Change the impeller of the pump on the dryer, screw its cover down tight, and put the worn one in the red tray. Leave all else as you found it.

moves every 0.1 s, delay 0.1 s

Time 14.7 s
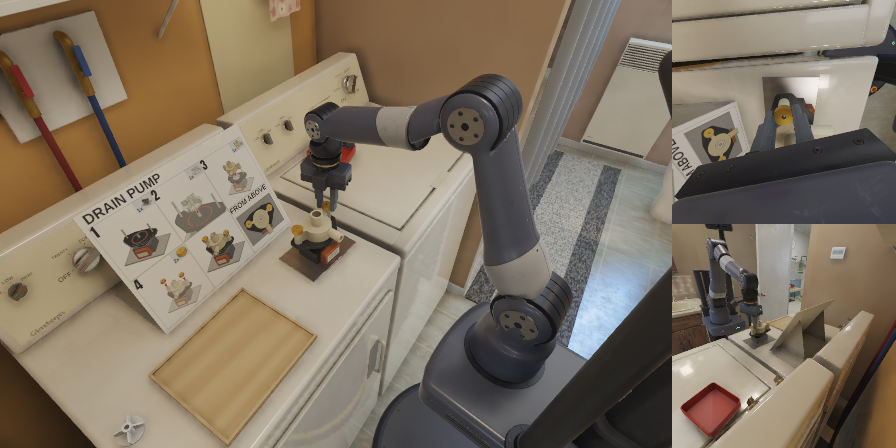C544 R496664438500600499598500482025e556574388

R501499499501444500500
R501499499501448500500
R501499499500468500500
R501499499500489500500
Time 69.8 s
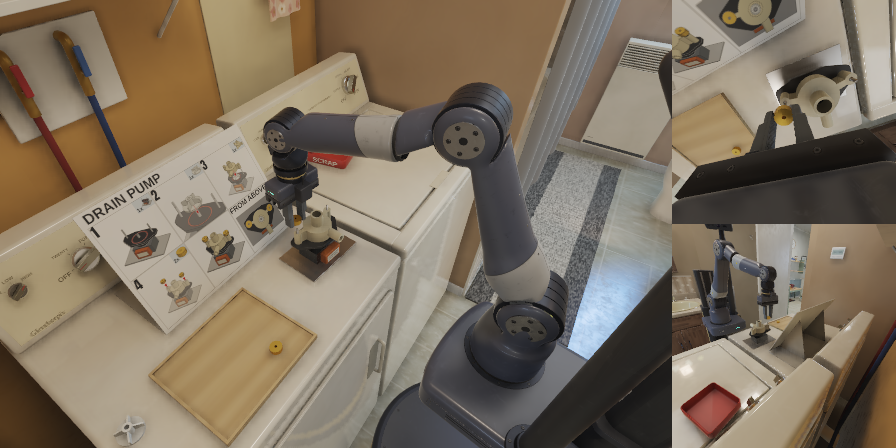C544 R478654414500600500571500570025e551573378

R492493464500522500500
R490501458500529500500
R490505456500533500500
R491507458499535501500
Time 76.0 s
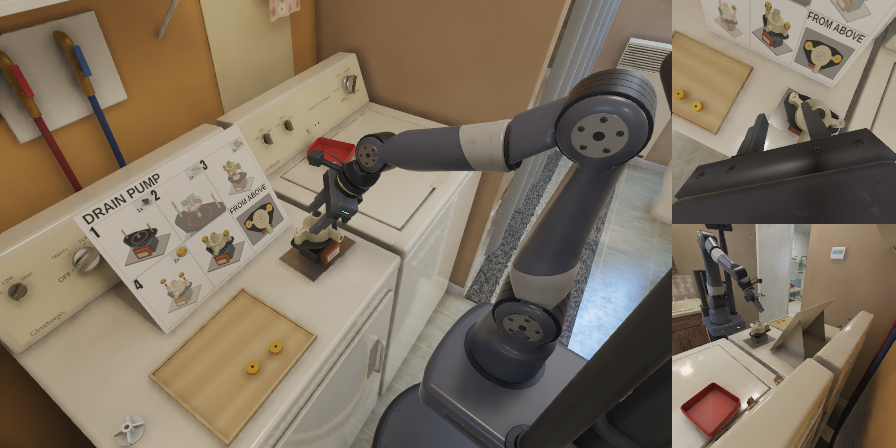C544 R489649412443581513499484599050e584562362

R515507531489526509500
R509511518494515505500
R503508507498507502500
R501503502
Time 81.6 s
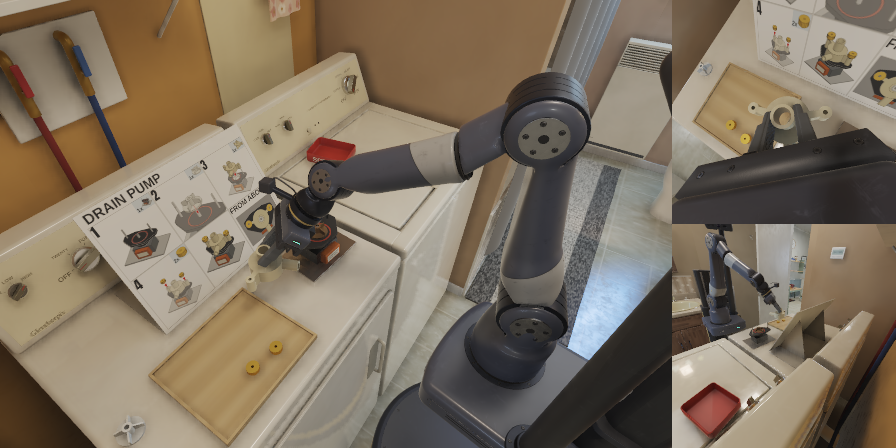C544 R460657382439578487479500598028e564566367

R473533457500486501500
R478534464500488501500
R483533473499491501500
R491527485499495500500
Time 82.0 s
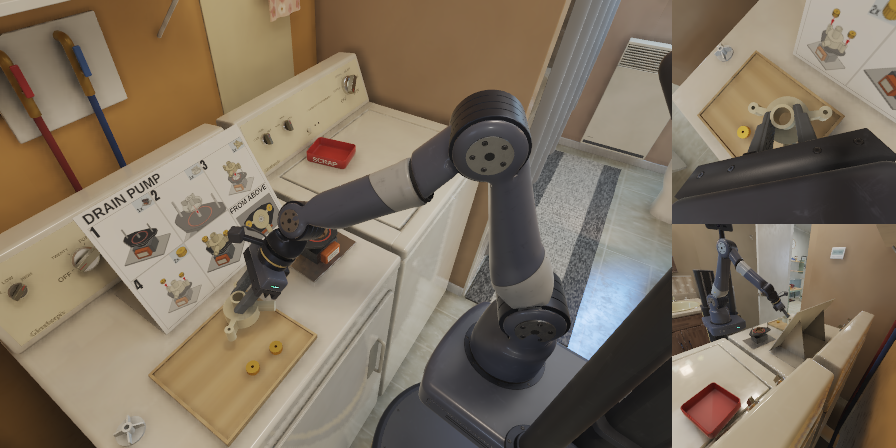C544 R451670367441577477463500593028e552571367

R497521495500498500500
R501511499
hold
hold
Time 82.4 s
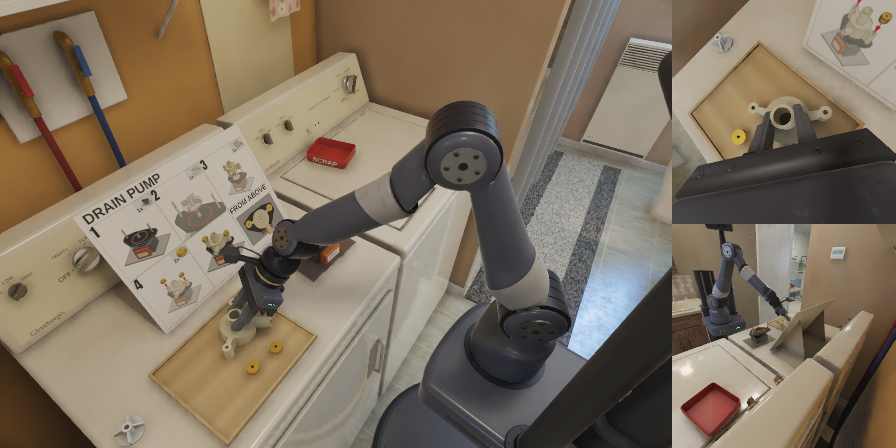C544 R449677364442577475460500592028e544575367

hold
hold
hold
R502499501
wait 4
R501501500
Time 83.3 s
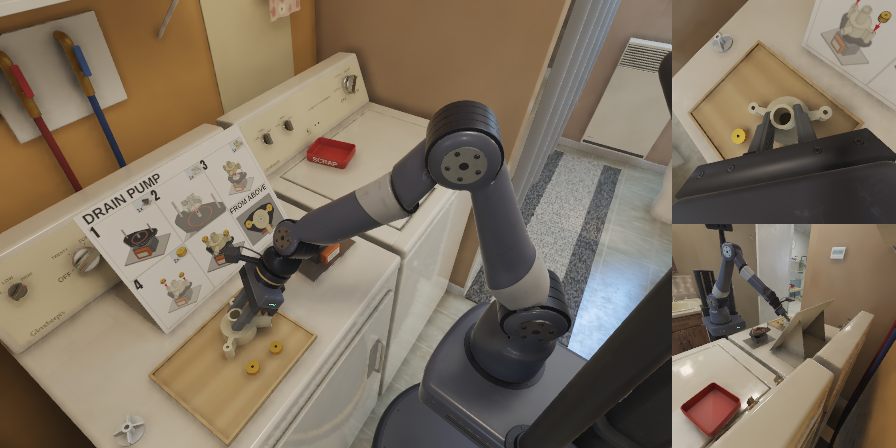C544 R449677364442577475461500592028e544574367

R501503500
R501504500
R501504501
R501503501
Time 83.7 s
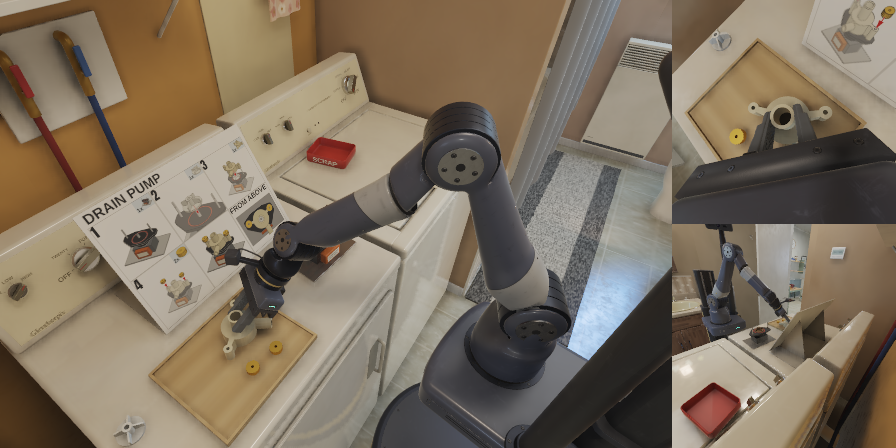C544 R449679364442577475461500592028e543575368

R501503500
R502504500
R501499500
hold
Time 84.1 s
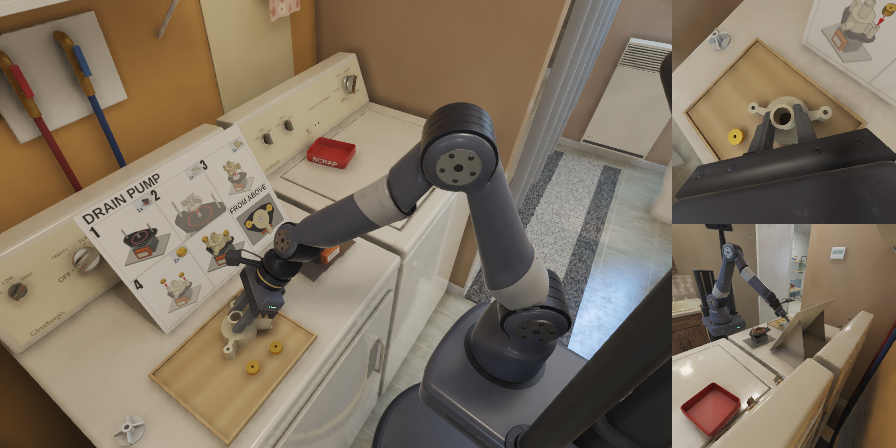C544 R449679364442577475461500592028e543575368

hold
hold
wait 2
R502499500500500500515
hold
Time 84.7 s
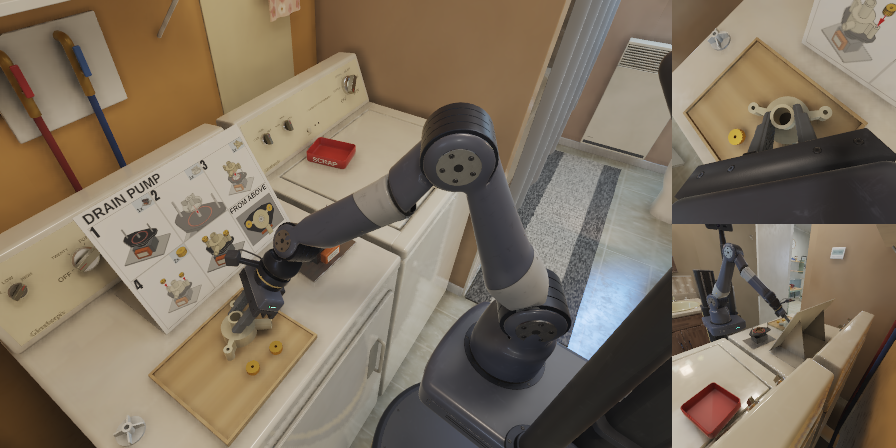C544 R449679364442577475461500592033e543575368

hold
hold
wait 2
R504491502
R508481504500500500518
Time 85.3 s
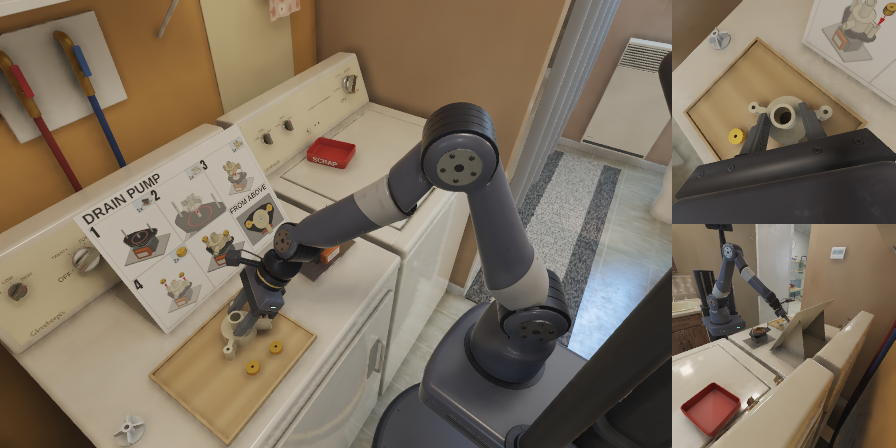C544 R449679364442577475461500592043e544575368

R514473510
R519470518500501500500
R526468530500503500500
R533470540500505500500
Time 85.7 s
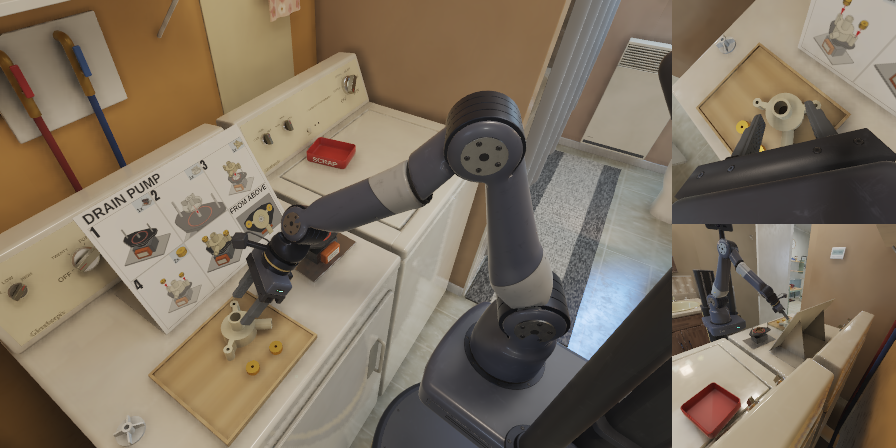C544 R456667370441577476462500592061e556569368

R536474547500506500500
R537478550500506500500
R536482552500506500500
R536485553500507500500
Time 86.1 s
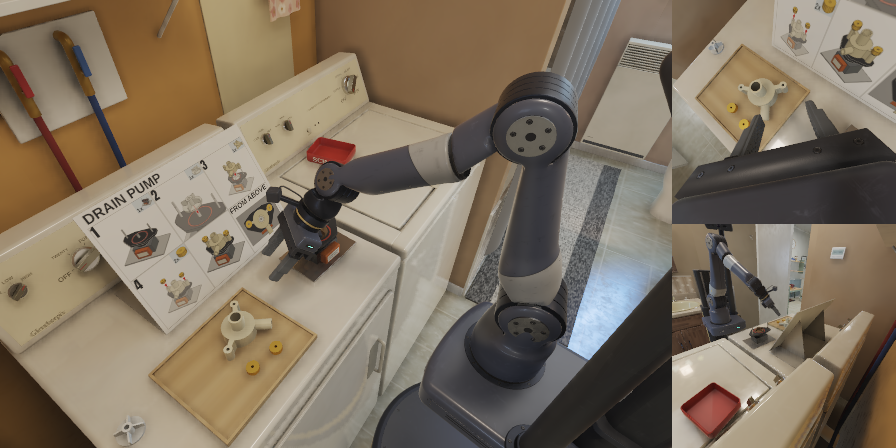C544 R469658388439577480469500595061e567565369

R536489554500508500500
R537493555500509500500
R535499552500510501500
R530505545500509501500
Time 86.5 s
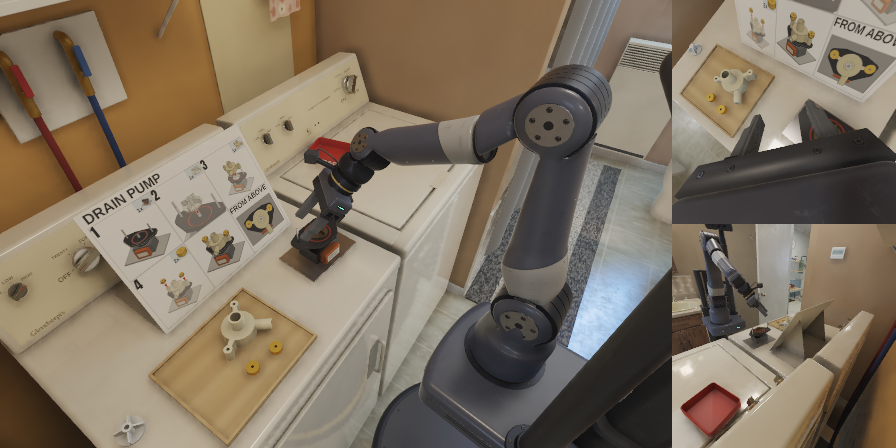C544 R484653411437576487480500598061e575564371

R521511532501506500500
R512515519501504499500
R505510508
hold
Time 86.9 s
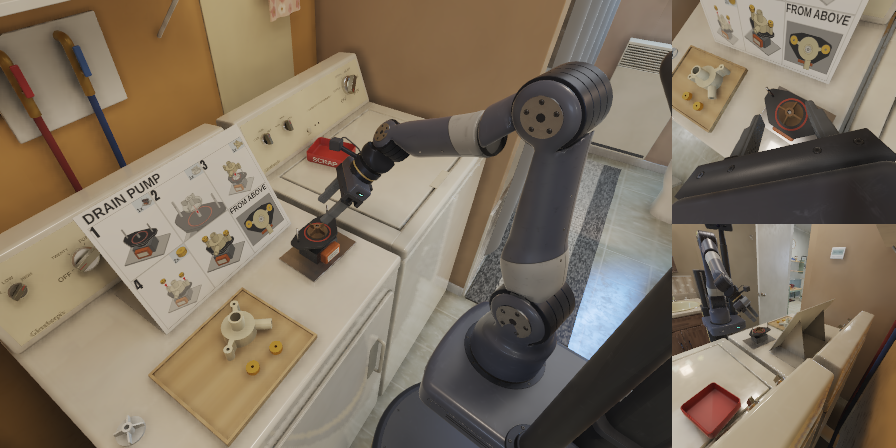C544 R494657425436576493490500599061e576564376

hold
R500500500
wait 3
R500500499
hold
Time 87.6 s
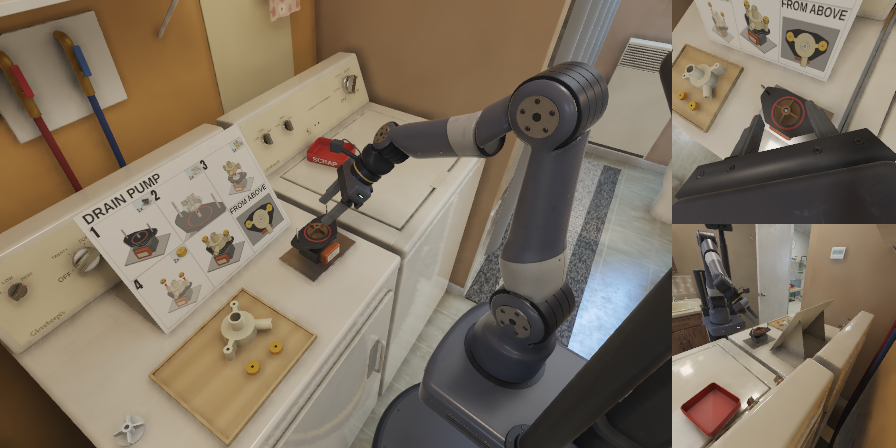C544 R493657425436576494490500599061e576565376

hold
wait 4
R493507499500500500468
R486515499
R486519499
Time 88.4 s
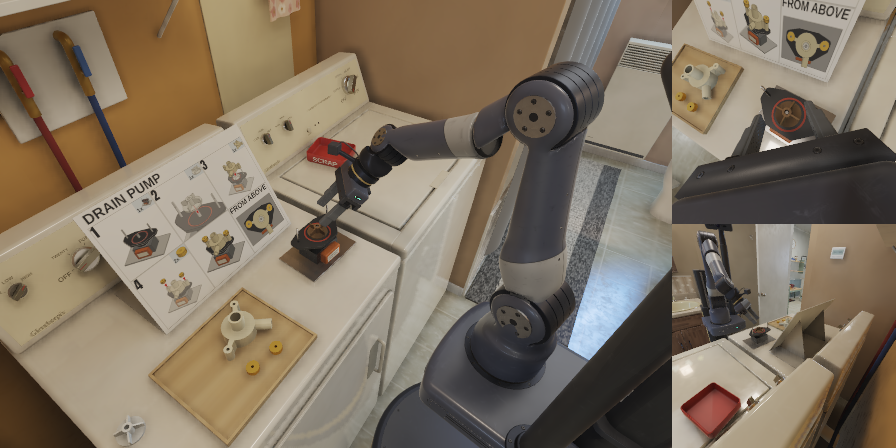C544 R490661425436576494490500599050e573566378

R492519499
R497517499
R500514500
R501508500
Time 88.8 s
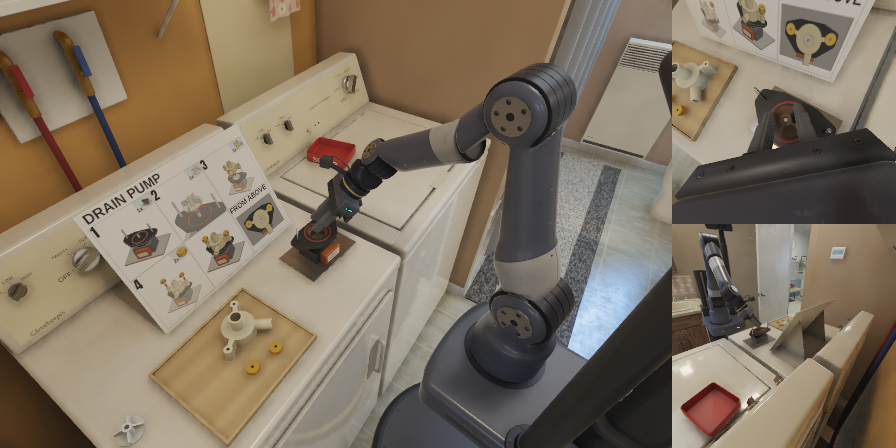C544 R488668425436576494490500599029e569567381

R501503500
hold
R501499499500500500470
hold
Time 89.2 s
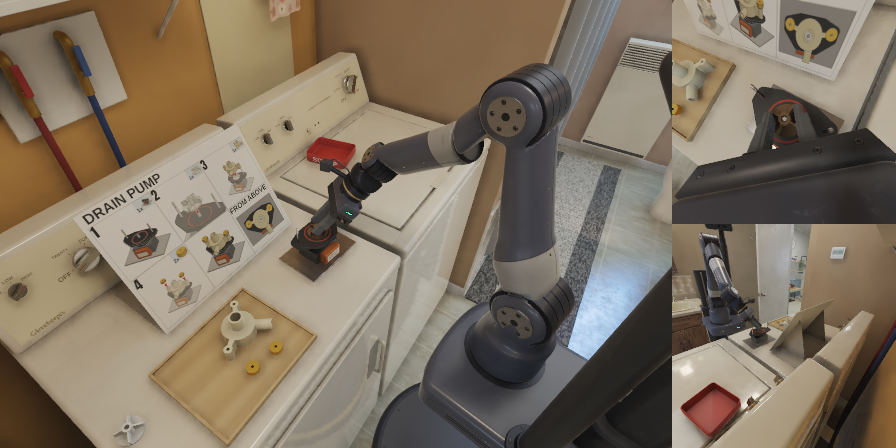C544 R488669425436576494490500599029e568568382

hold
hold
hold
hold
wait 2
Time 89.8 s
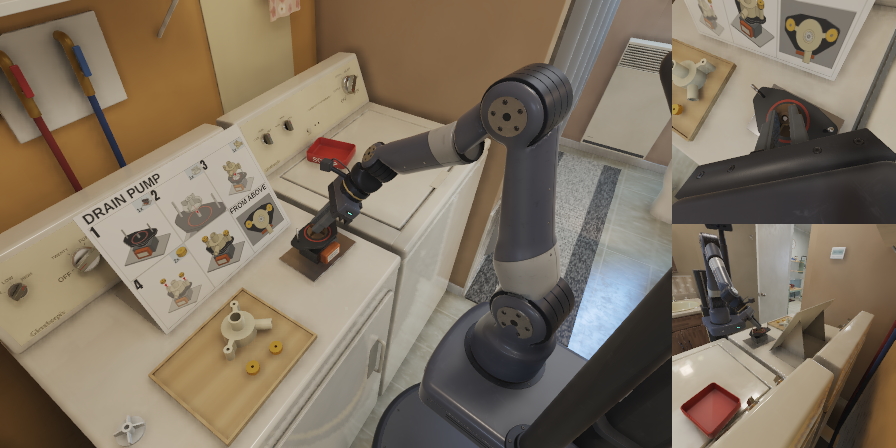C544 R488669425436576494490500599016e568568382

R500493500
R500485500
R500478499
R499476497
R495473490
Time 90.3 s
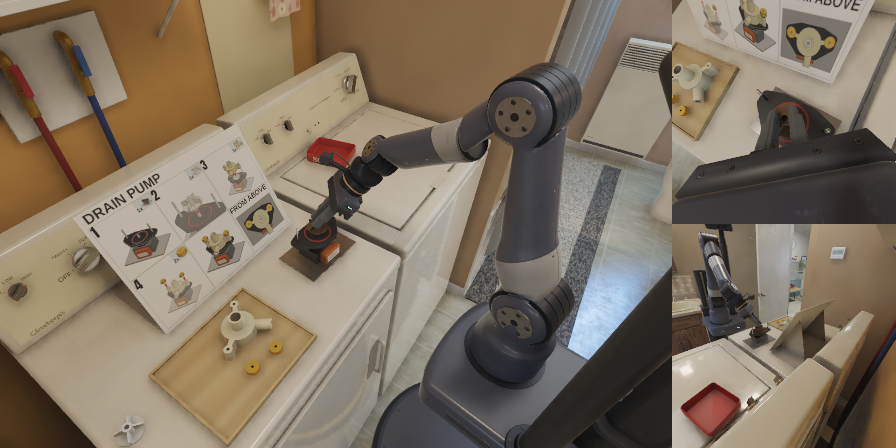C544 R488662424436576494490500599016e572566378

R489472480499498500500
R482477467500495500500
R476485456500493500500
R472492448500493500500
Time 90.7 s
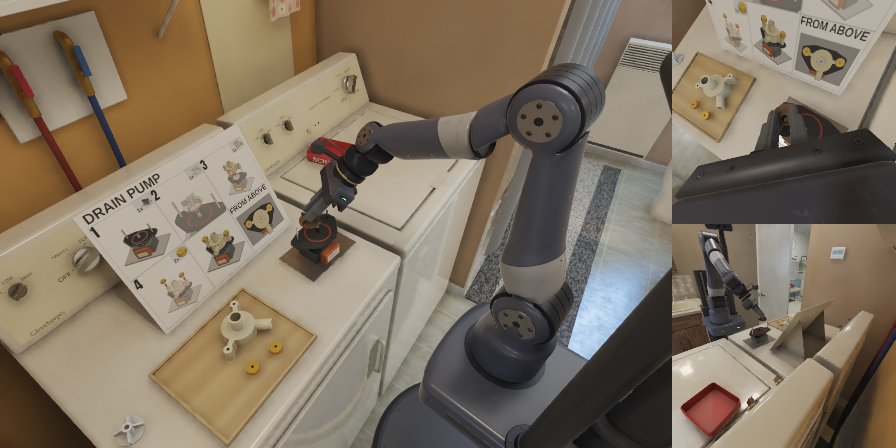C544 R482652414437577491485500599016e574564371

R471499447500494500500
R471505446500494499500
R471508448499495500500
R471511448499496501500
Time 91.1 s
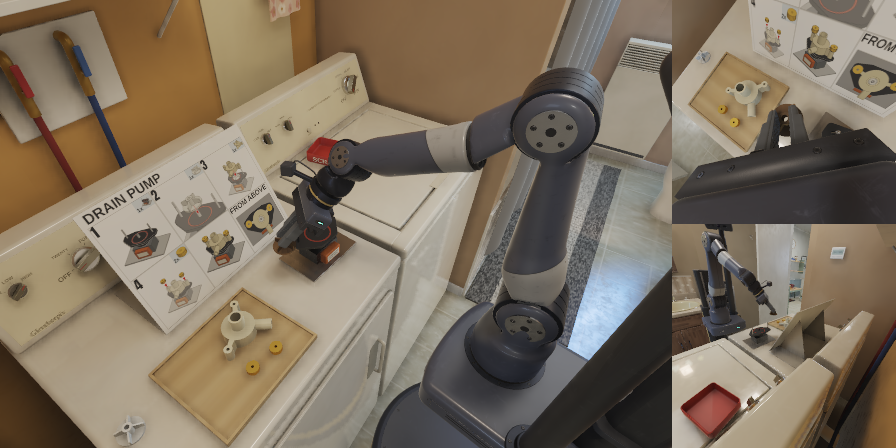C544 R469653391439578486476500597016e570564367

R471514448500496501500
R471516448500496501500
R472518449499497501500
R472520450499497501500
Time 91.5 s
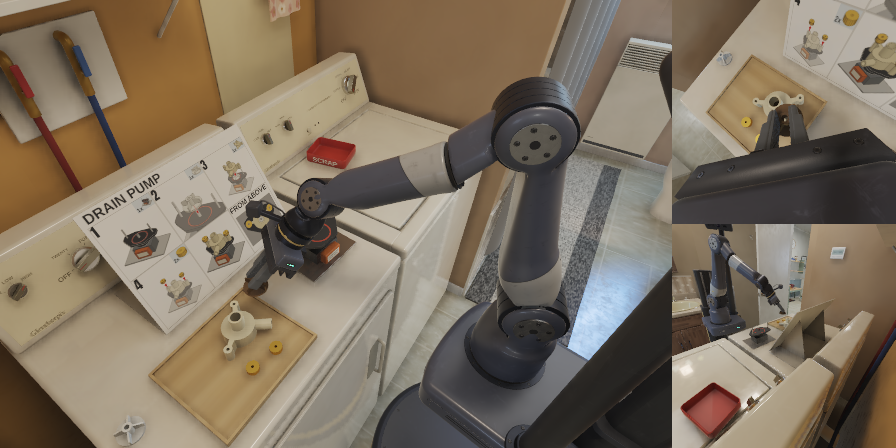C544 R457659368439577482471500596016e559567364

R473522452
R473525452500498501500
R475527455499497501500
R480528464
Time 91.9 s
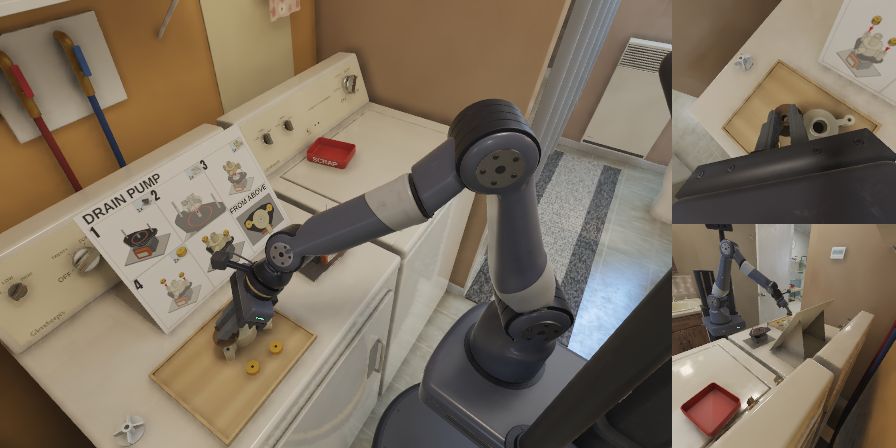C544 R445669347439577480468499595016e545573358

R486528474500499501500
R493524487500499501500
R498518497
R501510501
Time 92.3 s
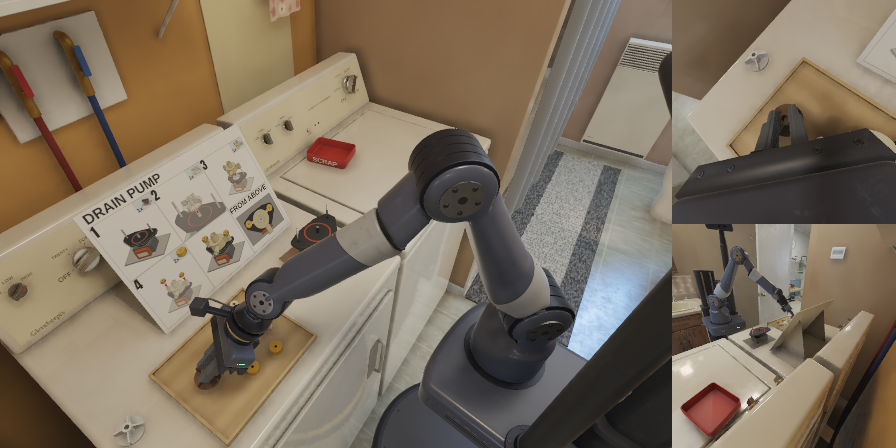C544 R439680337439576478466500594016e537579355

R501504501
hold
hold
hold
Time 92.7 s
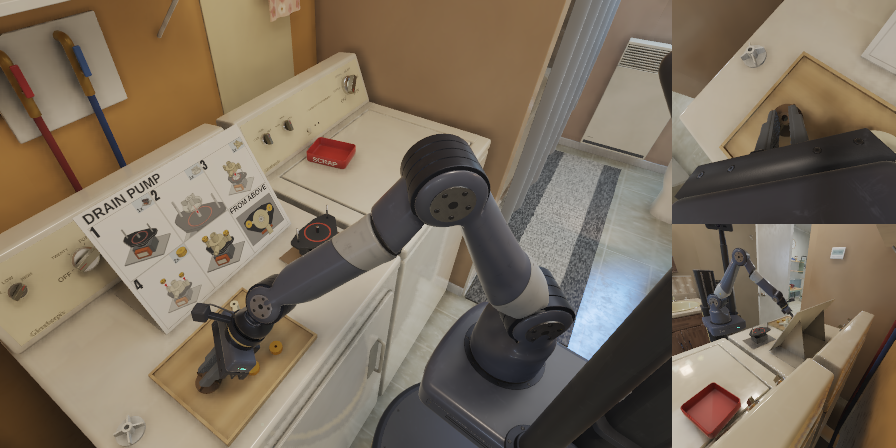C544 R439682337439576478466500594016e536579355

hold
hold
R502498500
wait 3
R501500501
R501502501
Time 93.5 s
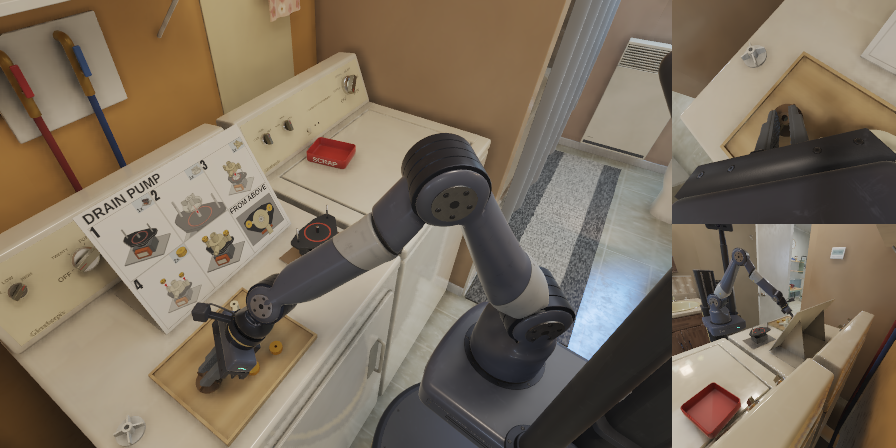C544 R439682337439576478466500594016e536579355

R501504501
R501504500
R501504500
R501504501
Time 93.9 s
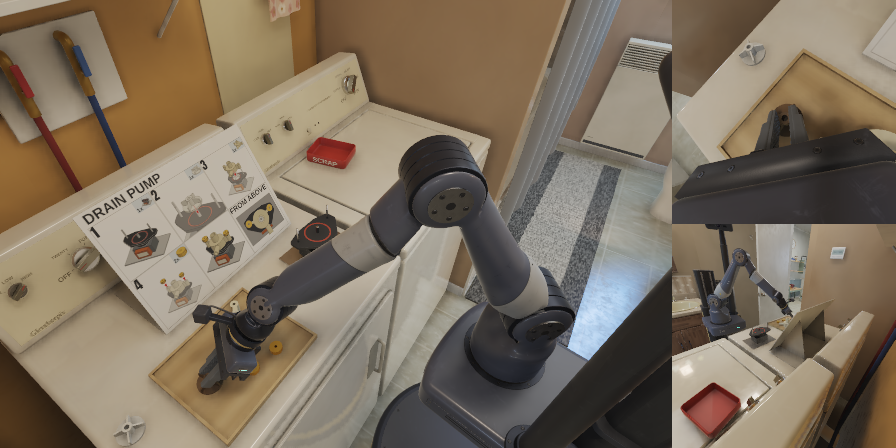C544 R439684337439576478466500594016e535580355

R501504501
R501499500
R501499500
hold
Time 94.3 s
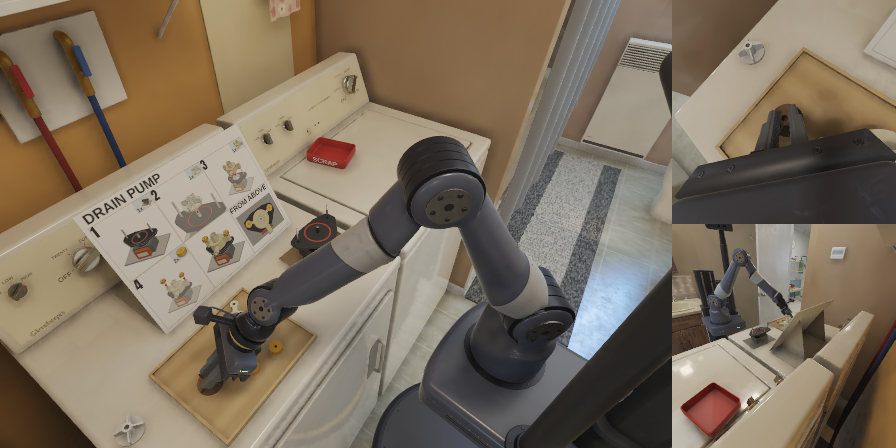C544 R439685337439576478466500594016e535580355

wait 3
R501499501500500500515
R501499501500500500510
hold
hold
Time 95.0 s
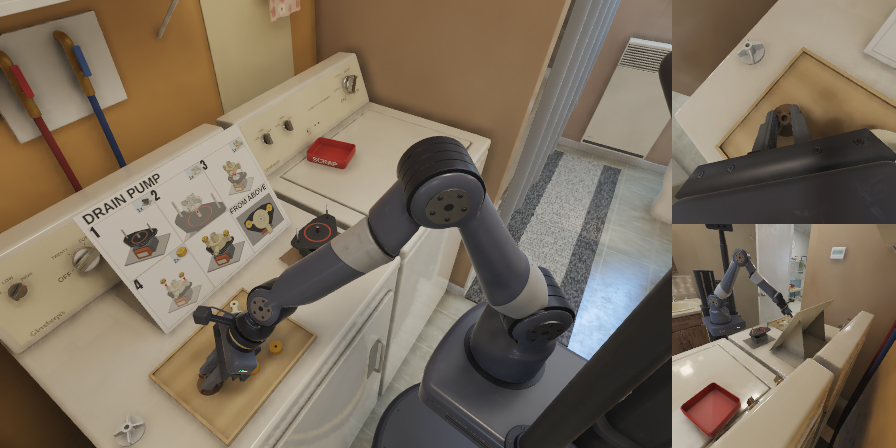C544 R439685337439576478466500594030e535580355

hold
hold
hold
hold
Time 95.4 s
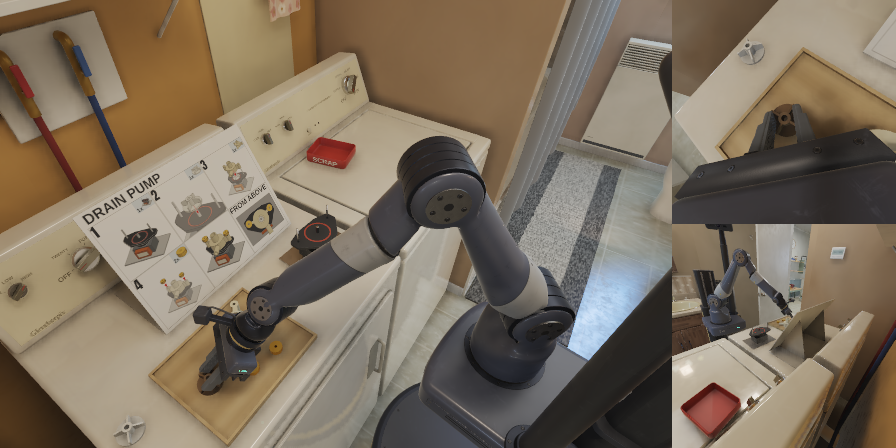C544 R439685337439576478466500594026e535580355

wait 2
R504492501
R506484502500500500536
R504480501
R499482497
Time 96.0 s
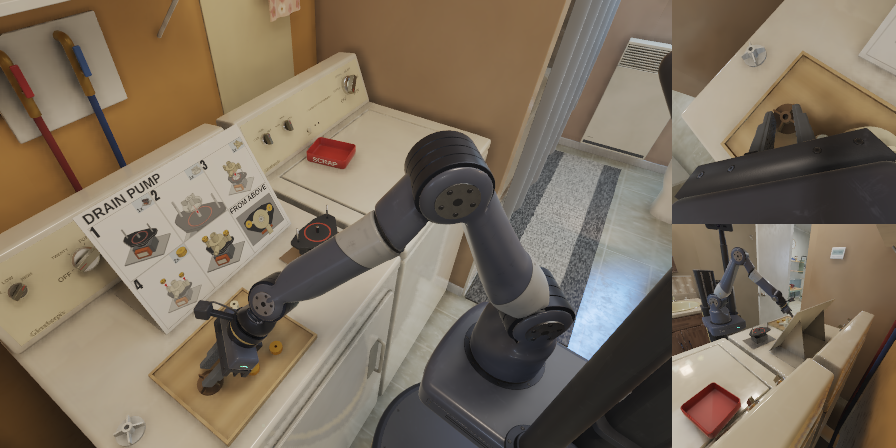C544 R441679338439576478466500594036e539578355

R488485489500498501500
R477488482499497501500
R466492476499496501500
R459494472499495502500
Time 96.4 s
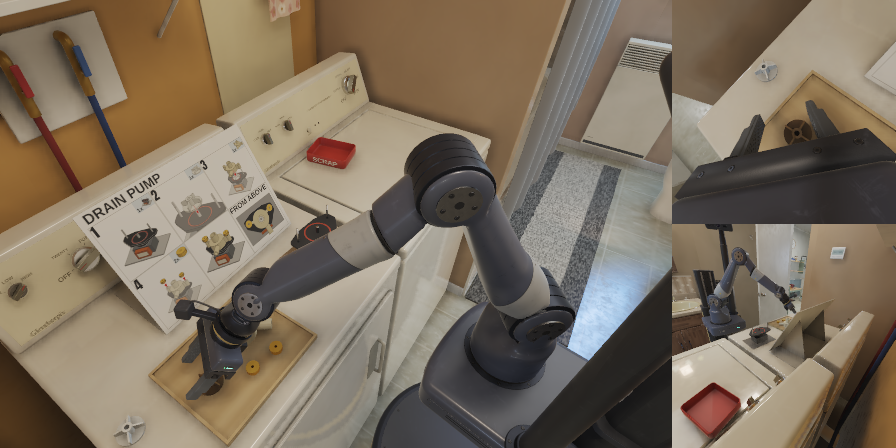C544 R433675332439576476463500593062e537579354

R459499472499495502500
R464503475499496502500
R474507482
R485509489500499501500
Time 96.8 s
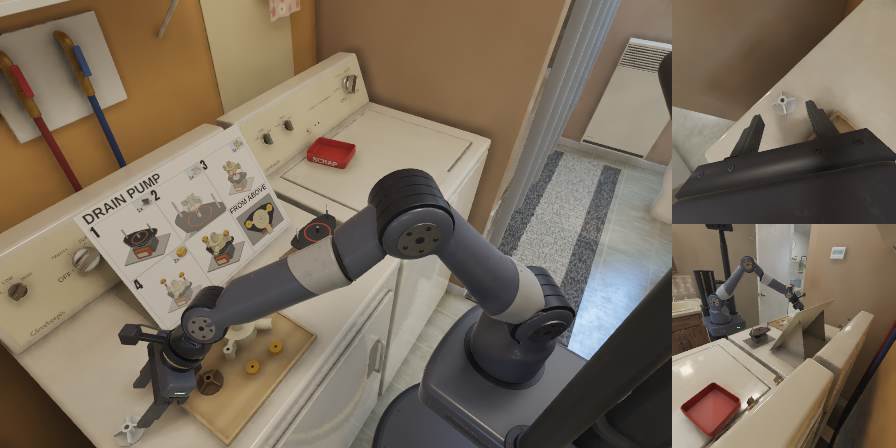C544 R416675321440574471457500590062e526589349

R493506494
hold
hold
hold
hold
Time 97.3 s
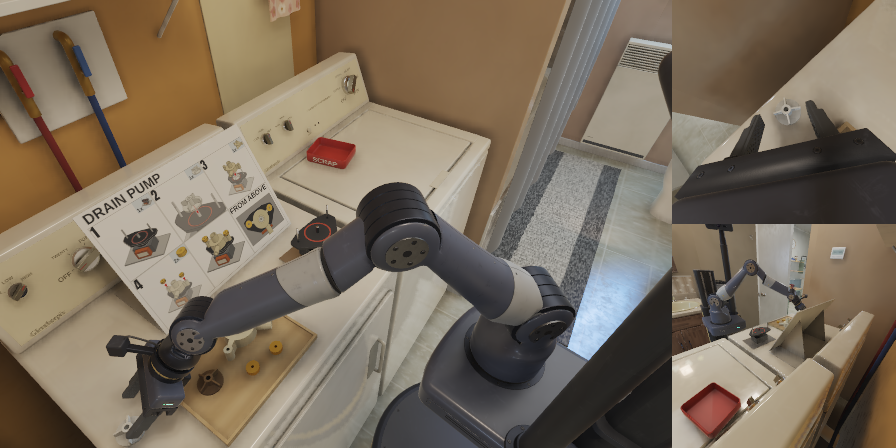C544 R413678318439574471457500590062e522593348

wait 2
R494506497500501500497
R487513494
R488518494500501500500
R492517497500502501500
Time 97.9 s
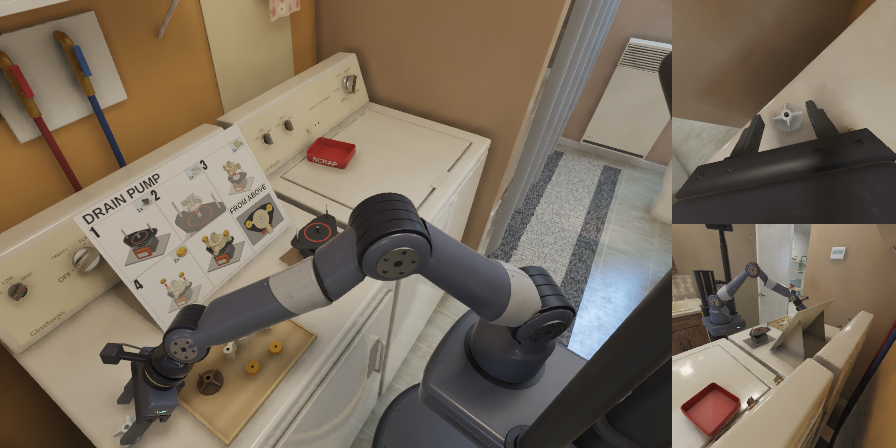C544 R409683316439574472458500591062e518598346

R497516499
R500514500
R502508500
hold
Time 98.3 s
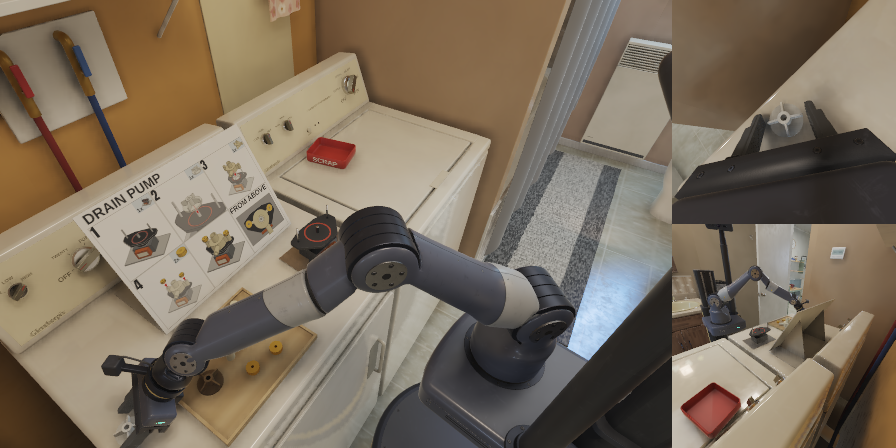C544 R408689316438574473459500591059e516602345

R501499500
R501499500500500500460
R501499500500500500460
R501498500500500500460
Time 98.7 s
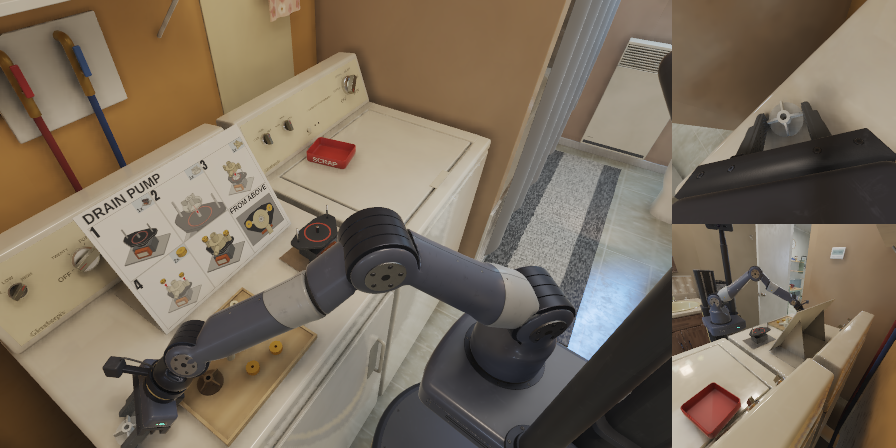C544 R408689316438574473459500591049e516602345

R501498501500500500490
R501499501500500500490
R501499500499500500490
R501499500
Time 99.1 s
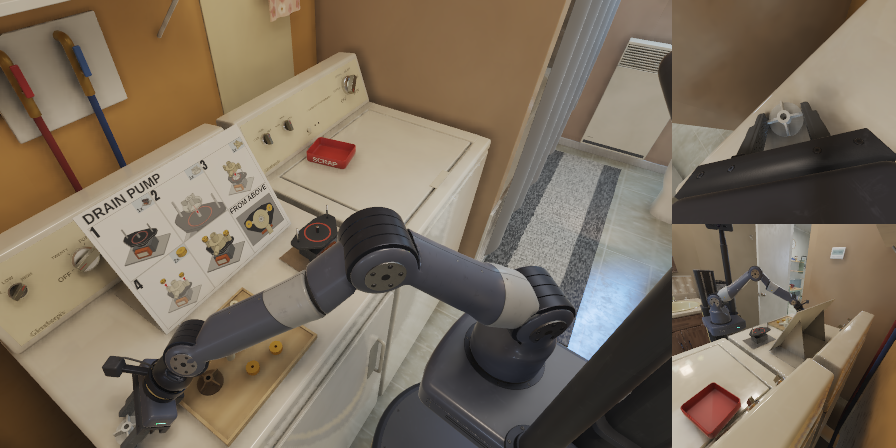C544 R408689316439574473459500591049e516602345

hold
hold
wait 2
R502490501
R504480503
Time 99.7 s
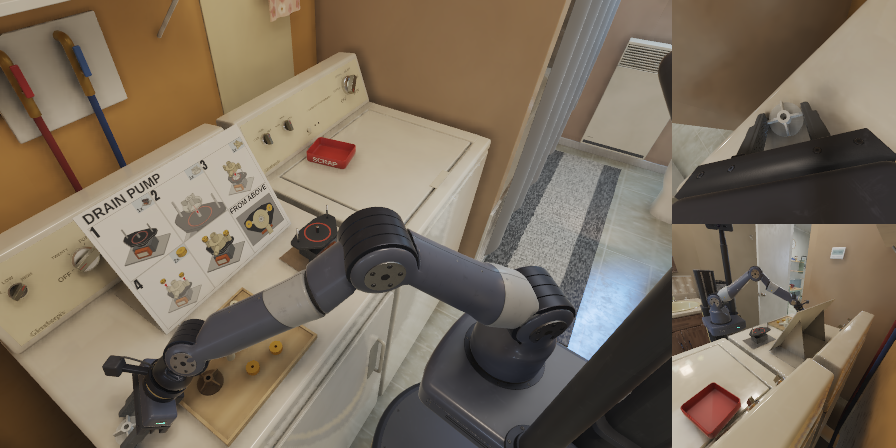C544 R408689316439574472459501591049e515602345

R510474512
R517471522500502500500
R526470534500504500500
R532472542501504500500
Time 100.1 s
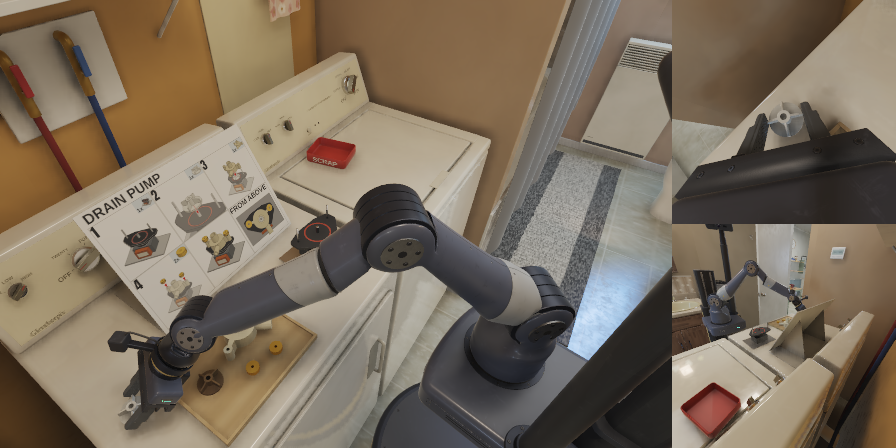C544 R413677323438574473461500592049e521594348

R535476547501505500500
R537478548500506500500
R537480548500506499500
R537481549500506499500
